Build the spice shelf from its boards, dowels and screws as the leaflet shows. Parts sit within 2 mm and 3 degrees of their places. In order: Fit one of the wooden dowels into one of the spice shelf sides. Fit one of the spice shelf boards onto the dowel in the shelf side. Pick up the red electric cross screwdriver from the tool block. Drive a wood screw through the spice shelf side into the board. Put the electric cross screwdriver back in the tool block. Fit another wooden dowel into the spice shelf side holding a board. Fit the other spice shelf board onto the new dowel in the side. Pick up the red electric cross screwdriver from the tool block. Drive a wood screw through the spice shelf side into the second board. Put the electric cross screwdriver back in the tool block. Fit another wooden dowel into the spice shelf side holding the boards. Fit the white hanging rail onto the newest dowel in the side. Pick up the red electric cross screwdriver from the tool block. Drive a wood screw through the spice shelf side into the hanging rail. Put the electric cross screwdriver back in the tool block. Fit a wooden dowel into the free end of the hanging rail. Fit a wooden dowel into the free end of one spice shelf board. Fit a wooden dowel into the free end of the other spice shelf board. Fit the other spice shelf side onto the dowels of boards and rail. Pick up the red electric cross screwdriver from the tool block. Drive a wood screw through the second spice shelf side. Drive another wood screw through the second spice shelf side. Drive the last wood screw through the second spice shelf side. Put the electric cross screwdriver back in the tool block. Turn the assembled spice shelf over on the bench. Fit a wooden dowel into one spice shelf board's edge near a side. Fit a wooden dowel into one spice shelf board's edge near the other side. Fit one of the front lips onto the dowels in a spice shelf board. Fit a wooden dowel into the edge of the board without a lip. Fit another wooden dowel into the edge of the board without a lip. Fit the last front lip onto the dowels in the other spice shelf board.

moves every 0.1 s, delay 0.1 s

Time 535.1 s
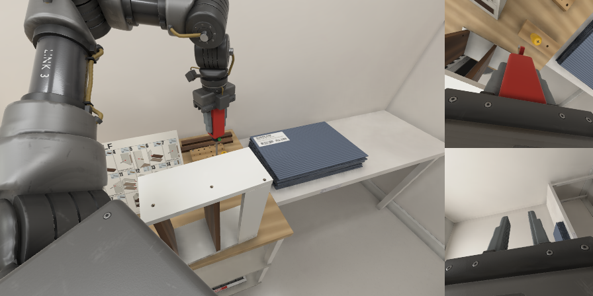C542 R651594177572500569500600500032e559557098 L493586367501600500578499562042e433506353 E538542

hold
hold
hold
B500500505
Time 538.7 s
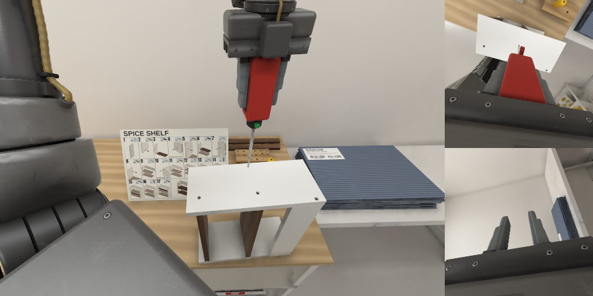C542 R651594177572500569500600500032e559557099 L514542319500600500599500511042e448474322 E538542

L510512477499507500500
L505507489
hold
hold
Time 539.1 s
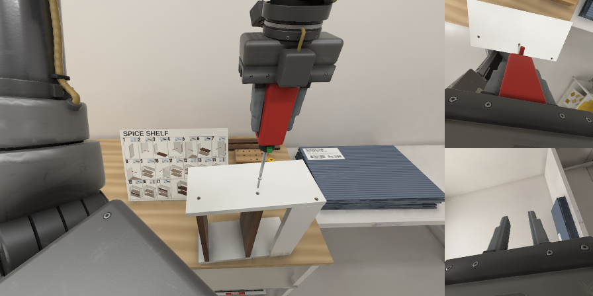C542 R651594177572500569500600500032e559557098 L517546312500600500600500505042e452475323 E538542

hold
hold
L501501500
L501502500
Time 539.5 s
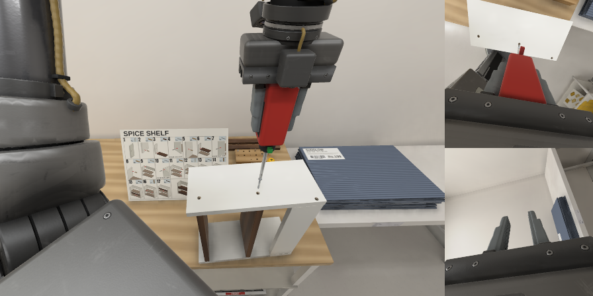C542 R651594177572500569500600500032e559557098 L517546312500600499600500505042e452475324 E538542

L501505500
L500506499
L500508499
L500508500
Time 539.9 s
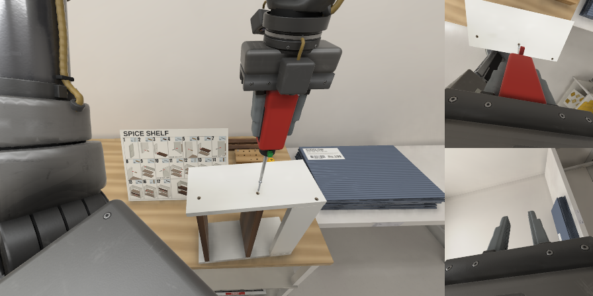C542 R651594177572500569500600500032e559557098 L518548312500600499600500505042e453476325 E538542

L500510500
L500510500
L500508500
L499506500
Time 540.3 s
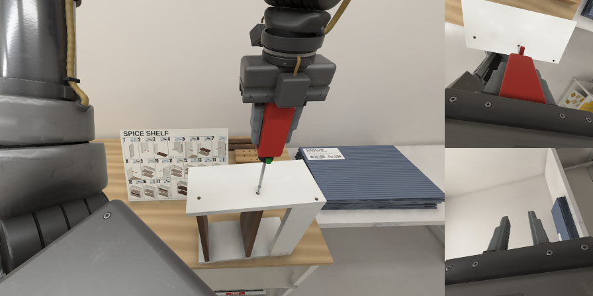C542 R651594177572500569500600500032e559557098 L518553312500600499600500505042e454477327 E538542

hold
hold
hold
L500499500
L500502500
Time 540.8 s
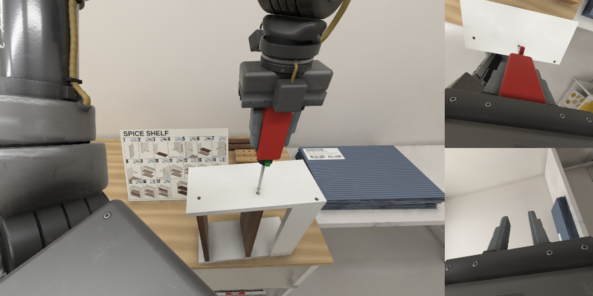C542 R651594177572500569500600500032e559557098 L518554312500600499600500505042e454478329 E538542

L500504500
L500506500
hold
hold
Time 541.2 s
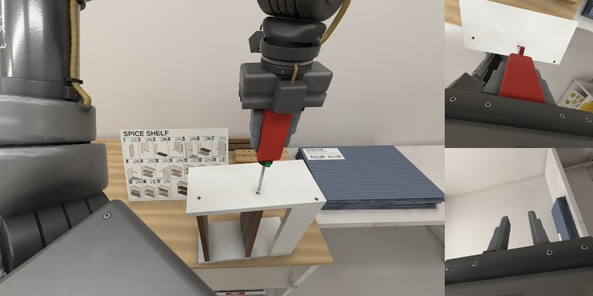C542 R651594177572500569500600500032e559557099 L518555312501600500600499505042e454479329 E538542

hold
hold
L500505501
hold
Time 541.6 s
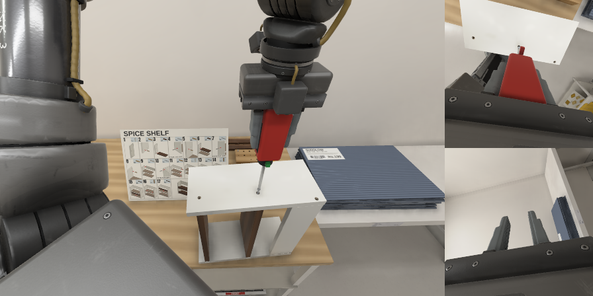C542 R651594177572500569500600500032e559557099 L518555312500600500600500506042e455479329 E538542

hold
hold
L500505501
hold
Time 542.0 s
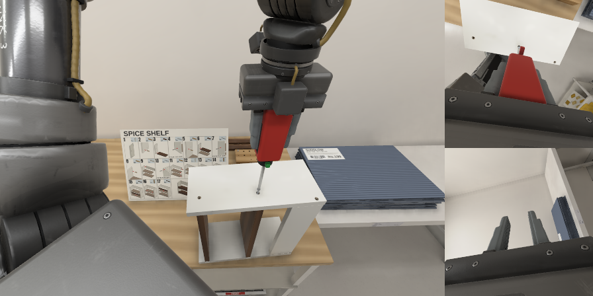C542 R651594177572500569500600500032e559557099 L518555312500600500600500506042e455479329 E538542

hold
hold
hold
L500505500
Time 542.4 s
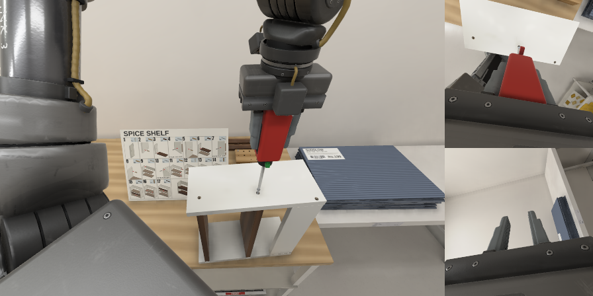C542 R651594177572500569500600500032e559557099 L518555312500600500600500506042e455479329 E538542

L500508500
L500510500
L500511501
hold
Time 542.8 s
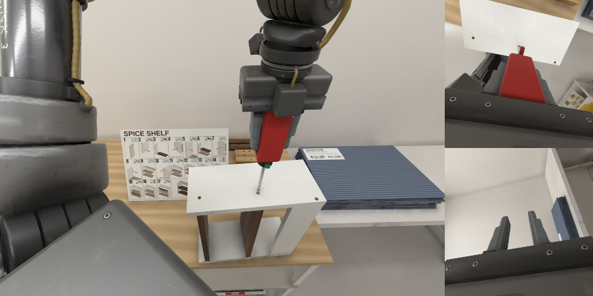C542 R651594177572500569500600500032e559557099 L518555312501600501600499506042e455479330 E538542

L500511502498501500500
L500512502
hold
hold
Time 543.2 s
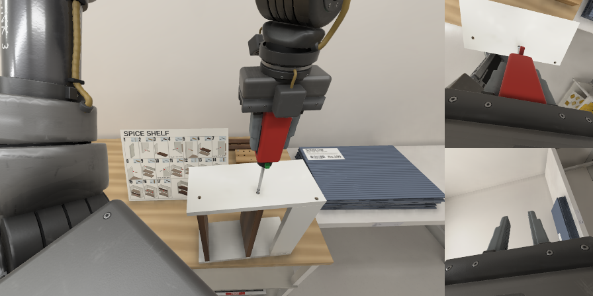C542 R651594177572500569500600500032e559557099 L518556312501600501600499506042e455479330 E538542

L501512501
hold
hold
hold
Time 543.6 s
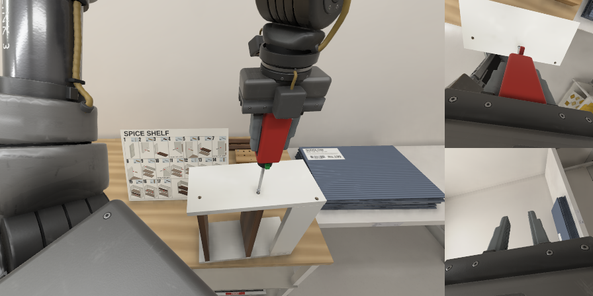C542 R651594177572500569500600500032e560557099 L518556312501600501600499506042e455479330 E538542

L500512502
hold
hold
L501512501
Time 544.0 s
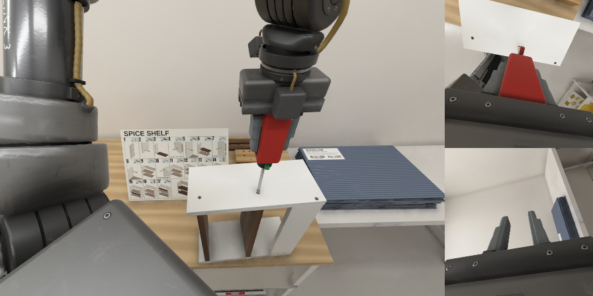C542 R651594177572500569500600500032e559557099 L518556312501600501600499506042e455479331 E538542

hold
L501512501
hold
L500512502
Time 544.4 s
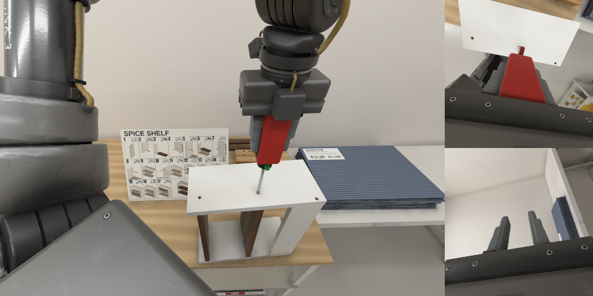C542 R651594177572500569500600500032e559557099 L518557312500600501600500506042e456479330 E538542

hold
L500512502
hold
L501512501
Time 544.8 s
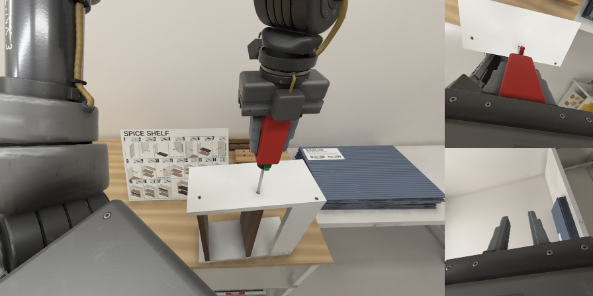C542 R651594177572500569500600500032e559557099 L518557312501600500600499507042e455480331 E538542

L501512501
hold
hold
L500512502
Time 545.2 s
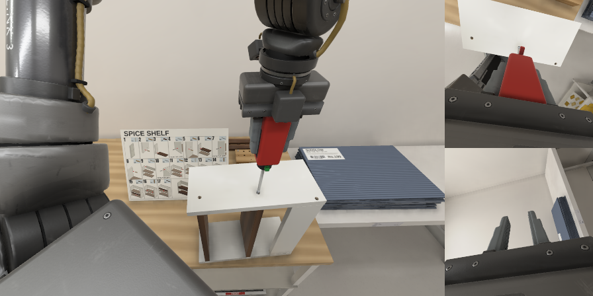C542 R651594177572500569500600500032e559557099 L518558312500600501600499507042e456480331 E538542

L500512502
hold
L501512501
L501512501
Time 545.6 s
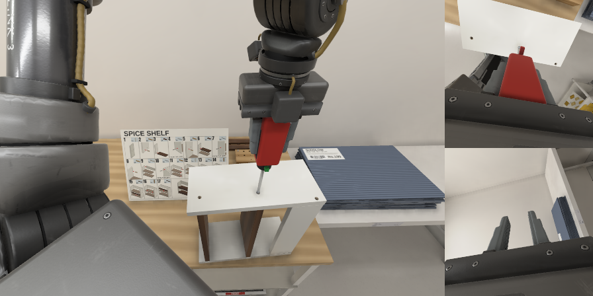C542 R651594177572500569500600500032e559557099 L518558312501600500600499507042e456480331 E538542

L501512501
hold
L500512502
L500512502
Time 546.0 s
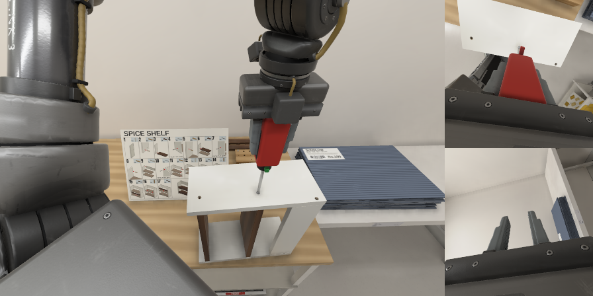C542 R651594177572500569500600500032e559557099 L518558312500600501600500507042e456480331 E538542

hold
L501512501
L501512501
L501512501
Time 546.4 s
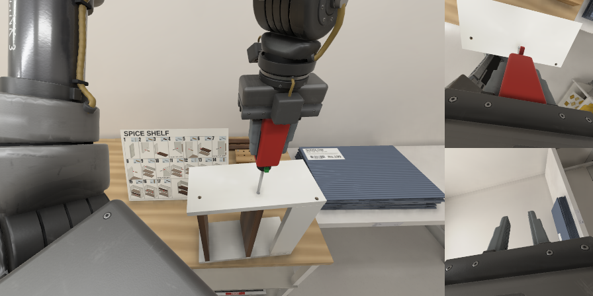C542 R651594177572500569500600500032e560557099 L518558312501600500600499507042e456480332 E538542

hold
hold
hold
hold
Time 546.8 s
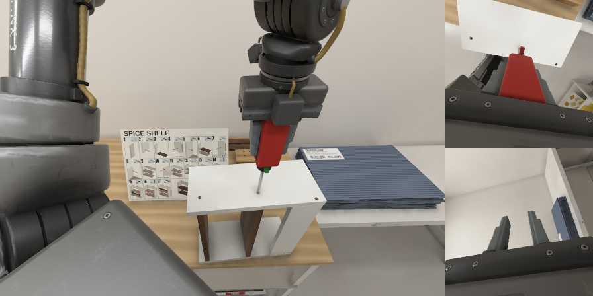C542 R651594177572500569500600500032e559557099 L518559312500600501600500507042e456480332 E538542

hold
L500512501
L500513501
hold
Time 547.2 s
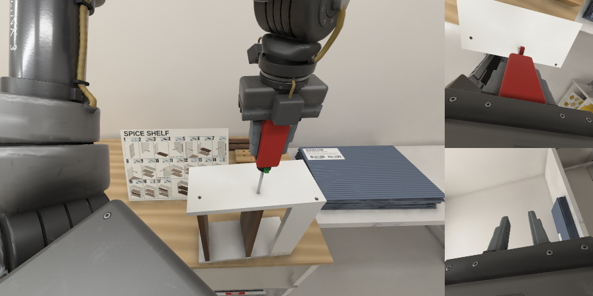C542 R651594177572500569500600500032e559557099 L518559312501600501600499508042e456480332 E538542

L501514502
L501514502
hold
hold
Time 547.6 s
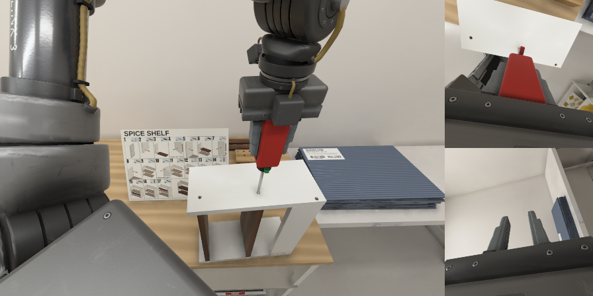C542 R651594177572500569500600500032e560557099 L518559312501600501600499508042e456480332 E538542

L500512502
L500509502
L500505502499502501500
L500500502
L500492501500501501500
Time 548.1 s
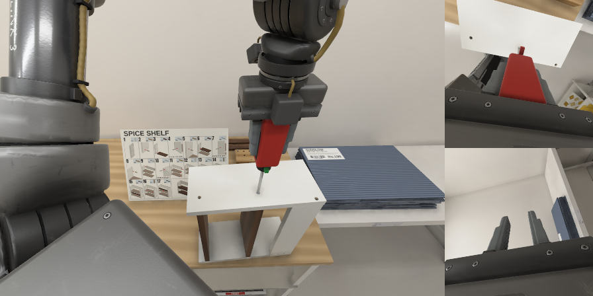C542 R651594177572500569500600500032e559557099 L518559312500600500600500508042e456480332 E538542

L499484501
L499481500502499500500
L499485499
L499491499
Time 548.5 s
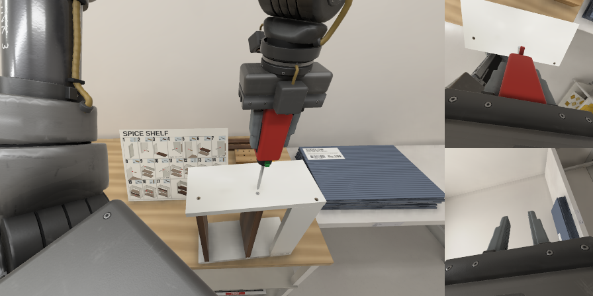C542 R651594177572500569500600500032e559557098 L518553312500600501600500507042e455478328 E538542

L500497500
hold
hold
hold
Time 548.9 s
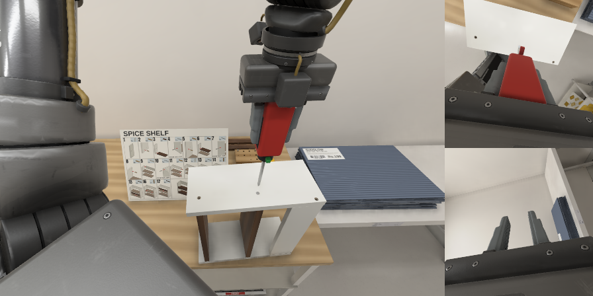C542 R651594177572500569500600500032e559557098 L518552312500600501600500507042e454478327 E538542

hold
hold
hold
hold
